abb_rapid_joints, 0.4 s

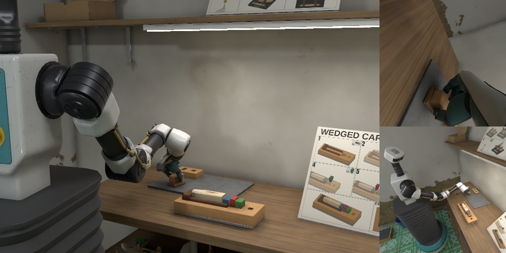R joints 42 -6 59 20 -58 -81, 688 -127 837, 49 -21 -85, 39 92 0, 15, tips 15 25 125, 15 66 126, 7 44 73, -10 40 66, -21 39 59. Torso joints 363. Base. Camera -807 -702 1374, 92 32 -21, 32 -95 -2
MoveAbsJ [41.6,-5.7,58.6,20.5,-57.7,-80.9], vmax, fine, tool0;
g_MoveTo 14.6;
Set_thumb [14.9,25.2,124.6];
Set_index [14.9,66.0,125.5];
Set_middle [6.6,43.6,73.3];
Set_ring [-9.9,40.1,65.7];
Set_little [-21.5,39.0,59.1];
Set_torso [363.2];
Set_base [0.0,0.0,0.0];

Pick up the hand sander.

MoveAbsJ [41.6,-5.7,60.1,20.1,-59.1,-80.3], vmax, fine, tool0;
g_MoveTo 0.0;
Set_thumb [17.0,48.1,117.4];
Set_index [18.0,45.8,118.5];
Set_middle [6.6,43.7,69.1];
Set_ring [-9.9,40.1,61.1];
Set_little [-20.1,39.1,55.0];
